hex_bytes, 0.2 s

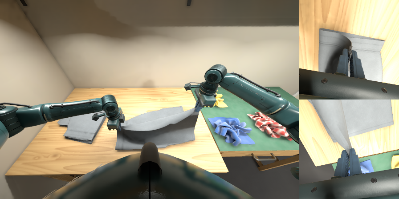R 254 416 346, 0 100 0, 0 0 100, 5. L -176 532 297, 0 100 -1, 0 1 100, 6. Base. Head 0 45. Camera 1411, 0 71 71, 100 0 0

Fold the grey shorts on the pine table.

80E8DB8E2800800800EFC807846844800800800EE7800800800800800
